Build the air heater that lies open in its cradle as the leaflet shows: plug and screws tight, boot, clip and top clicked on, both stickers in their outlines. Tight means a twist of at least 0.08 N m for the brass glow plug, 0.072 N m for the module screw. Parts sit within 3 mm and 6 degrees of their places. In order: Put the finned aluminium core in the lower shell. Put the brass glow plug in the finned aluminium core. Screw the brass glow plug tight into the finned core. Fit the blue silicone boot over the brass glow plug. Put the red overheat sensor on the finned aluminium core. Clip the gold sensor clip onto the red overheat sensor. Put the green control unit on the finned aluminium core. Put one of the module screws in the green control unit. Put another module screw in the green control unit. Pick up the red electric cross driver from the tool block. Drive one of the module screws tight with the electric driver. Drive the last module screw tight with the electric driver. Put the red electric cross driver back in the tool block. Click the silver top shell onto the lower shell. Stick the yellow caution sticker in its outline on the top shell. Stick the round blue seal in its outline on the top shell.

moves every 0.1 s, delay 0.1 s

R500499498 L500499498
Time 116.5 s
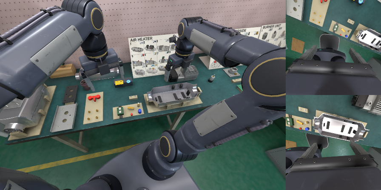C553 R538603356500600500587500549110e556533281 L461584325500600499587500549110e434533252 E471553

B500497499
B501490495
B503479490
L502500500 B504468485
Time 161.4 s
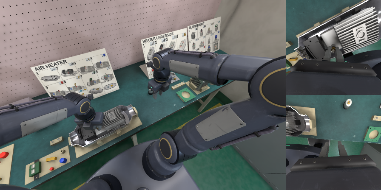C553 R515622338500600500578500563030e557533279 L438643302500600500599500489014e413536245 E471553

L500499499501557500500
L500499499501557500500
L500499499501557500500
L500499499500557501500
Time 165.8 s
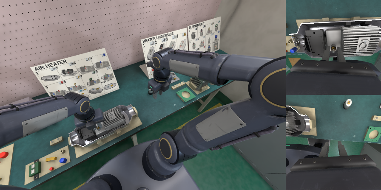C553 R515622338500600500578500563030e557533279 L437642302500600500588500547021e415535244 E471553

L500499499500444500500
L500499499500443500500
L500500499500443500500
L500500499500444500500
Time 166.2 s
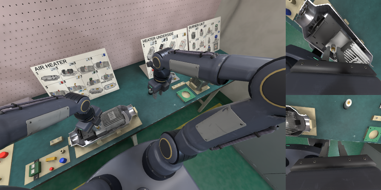C553 R515622338500600500578500563030e557533279 L437642302500600500527500596021e420534244 E471553

L500500499500444500500
L501499499501443500500e508497499
L501499499501447500500
L500499498500466500500
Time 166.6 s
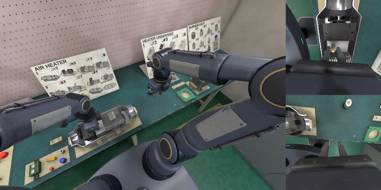C553 R515622338500600500578500563030e557533279 L438642302500600500450500587021e424533244 E471553

L500500498500486500500
hold
L500499499500500500479
hold
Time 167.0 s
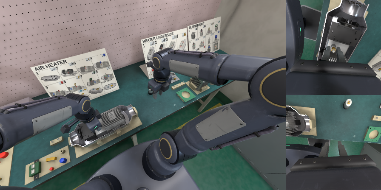C553 R515622338500600500578500563030e557533279 L438642302500600500433500574021e425532244 E471553

hold
L500500499
hold
hold
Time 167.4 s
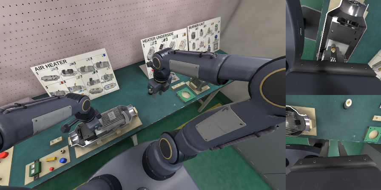C553 R515622338500600500578500563030e557533279 L438642302500600500433500574014e425532244 E471553

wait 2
L500500499500523500500
L500500499500545500500
L500500499501556500500
L500500499501557500500
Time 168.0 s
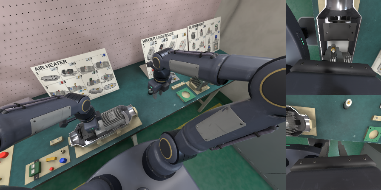C553 R515622338500600500578500563030e557533279 L438642302500600500467500595014e423533244 E471553

L500500499500558500500
L500500499500557500500
L500500499500557500500
L500500499500558501500
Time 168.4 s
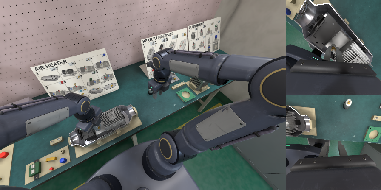C553 R515622338500600500578500563030e557533279 L438642302500600500546499589014e419534244 E471553

L500500499500557501500
L500500499500556500500
L500500499500557500500
L500500499501557500500
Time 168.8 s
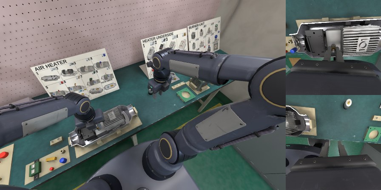C553 R515622338500600500578500563030e557533279 L438642302500600500596500527014e415535244 E471553

L500500499501557500500
L500500499500557501500
L500500499500557501500
L500500499500558500500
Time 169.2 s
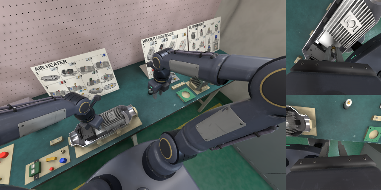C553 R515622338500600500578500563030e557533279 L438642302500600500586500449014e411537245 E471553

L500500499500558500500
L500500499501559500500
L500500499501557500500
L500500499501558500500
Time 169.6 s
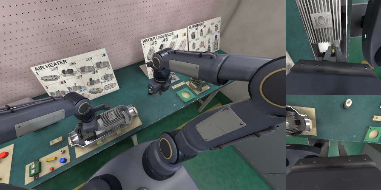C553 R515622338500600500578500563030e557533279 L437642302501600500522500403014e406539245 E471553

L501499499500558501500e485509503
L501499499500557501500
L500500499500558500500
L500500499501558500500
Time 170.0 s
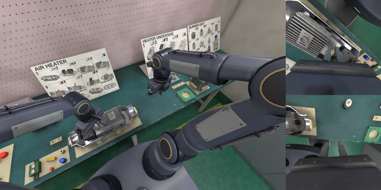C553 R515622338500600500578500563030e557533279 L438642302500600500445500417014e401542246 E471553

L500500499501558500500
L500500499500554500500
L500500499500535500500
hold
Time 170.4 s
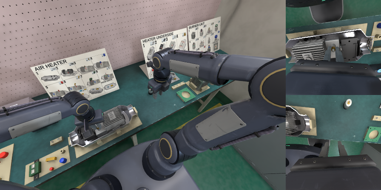C553 R515622338500600500578500563030e557533279 L437642302500600500402500478014e395546247 E471553

hold
hold
L500500498500500500514
L500500498500500500508
hold
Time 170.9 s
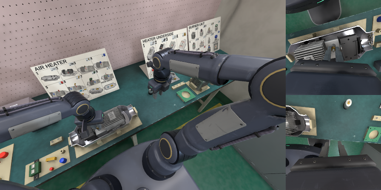C553 R515622338500600500578500563030e557533279 L438642302500600500401500484013e395546248 E471553

hold
L500492500
L500480500
L497472496500496500512
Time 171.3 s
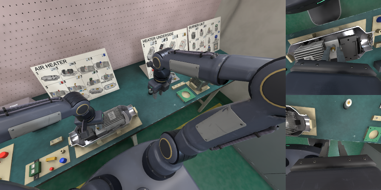C553 R515622338500600500578500563030e557533279 L437642302500600500401500484021e395546247 E471553

L490474489500488500500
L481482482500478500500
L475492477500470500500
L472498475500467500500
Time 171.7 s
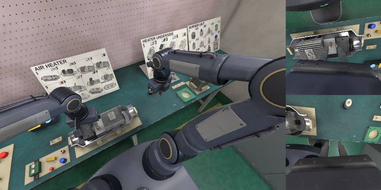C553 R515622338500600500578500563030e557533279 L433632298500600500405500468033e398541236 E471553

L470500474500465500500
L471500474500466500500
L470500473500465500500
L471501474500465500500
